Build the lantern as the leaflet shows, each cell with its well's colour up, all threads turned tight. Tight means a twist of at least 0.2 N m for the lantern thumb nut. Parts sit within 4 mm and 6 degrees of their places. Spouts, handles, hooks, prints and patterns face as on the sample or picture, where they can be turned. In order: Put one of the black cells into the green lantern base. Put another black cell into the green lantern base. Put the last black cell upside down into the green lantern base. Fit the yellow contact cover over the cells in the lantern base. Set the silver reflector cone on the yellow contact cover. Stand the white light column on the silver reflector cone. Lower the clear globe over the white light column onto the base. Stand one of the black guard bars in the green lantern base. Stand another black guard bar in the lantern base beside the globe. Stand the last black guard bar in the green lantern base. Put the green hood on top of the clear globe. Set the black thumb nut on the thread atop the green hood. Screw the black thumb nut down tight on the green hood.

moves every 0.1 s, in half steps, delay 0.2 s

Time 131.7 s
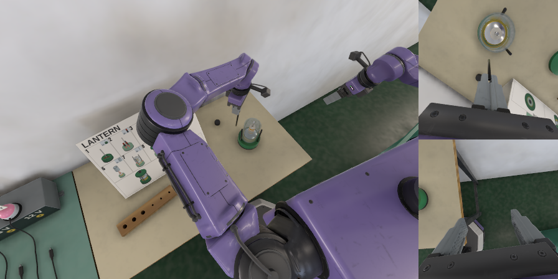C562 R624653378481594528582500557082e703601313 L527659365499600502452501412004e481575300

L535500522498554501500
L533502522498554501500
L533502522498554501500
L533502522500552500500
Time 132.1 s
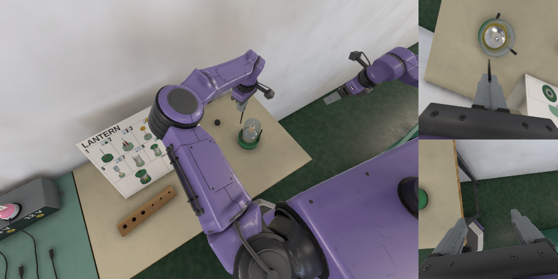C562 R624653378481594528582500557082e703601313 L532659368500600502430501429004e486576303

L535500522500552500500
L534502520500552500500
L534504518500554500500
L533506516500554500500
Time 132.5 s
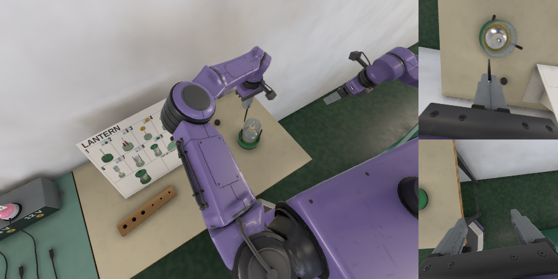C562 R624653378481594528582500557082e703601313 L537659372500600501412500452004e491578307

L531514508500552500500
L530522496500550500500
L519532478500536500500
L511538462
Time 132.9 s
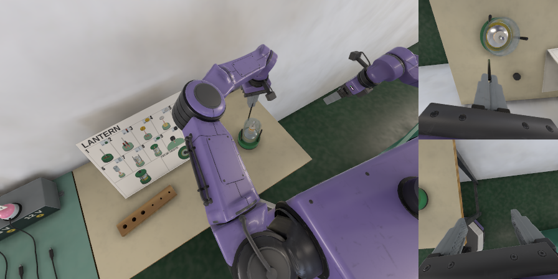C562 R624653378481594528582500557082e703601313 L543660374500600500402500479004e496579309

L501530467
L500518477
hold
hold
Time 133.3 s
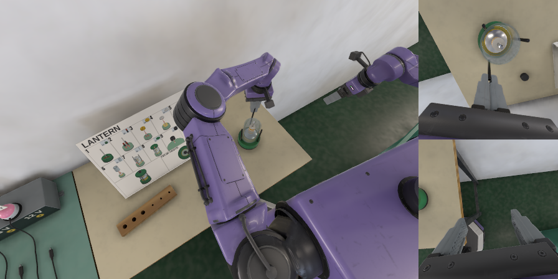C562 R624653378480594528582500557082e703601313 L545665370500600500400500495004e495581309

hold
hold
L497510497
L497518495
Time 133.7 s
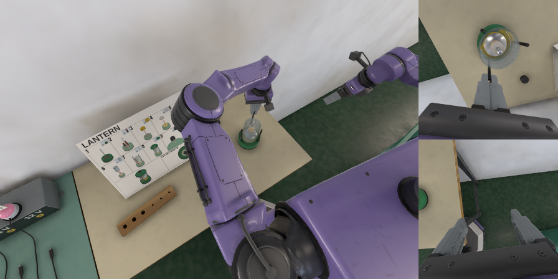C562 R624653378481594528582500557082e703601313 L545666369500600500400500495004e495581309

L497526495
L497528497
L499530496
L499528496502500499500
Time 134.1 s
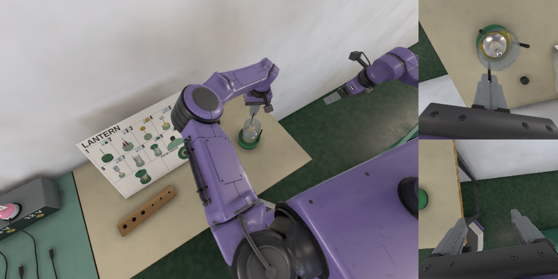C562 R624653378481594528582500557082e703601313 L545668369500600500400500495004e494582309

L501520498
hold
hold
hold
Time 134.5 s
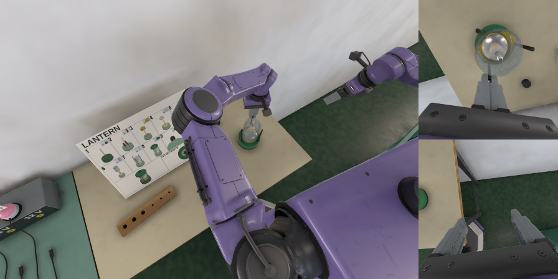C562 R624653378481594528582500557082e703601313 L545673368500600501400500495004e494585309

hold
L500500500502500499510
L500500500502500499505
hold
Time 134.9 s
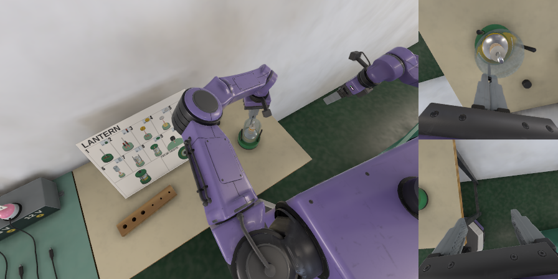C562 R624653378481594528582500557082e703601313 L545673368500600501400500495004e494585309

L499500498500500500500
hold
hold
L500500500500500500507
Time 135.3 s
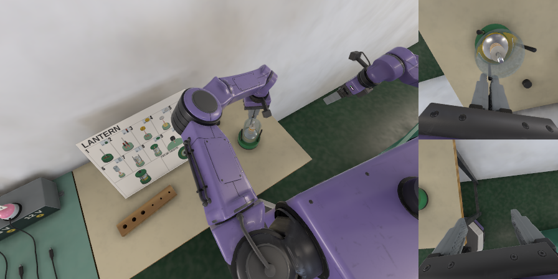C562 R624653378481594528582500557082e703601313 L545673368500600502400500495009e494585309

hold
hold
hold
L498488501
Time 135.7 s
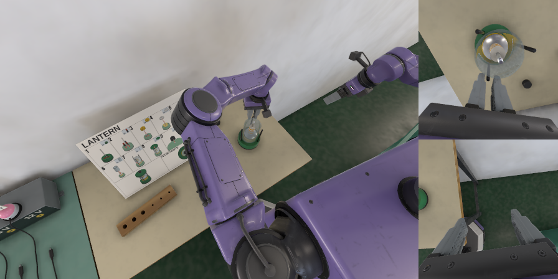C562 R624653378481594528582500557082e703601313 L545673368500600502400500495016e494585309

L498468501
R490504492498504501500 L497438503498498501500
R472508481496514501500 L493410506498496501500
R447516464492526502500 L480412495496486499500
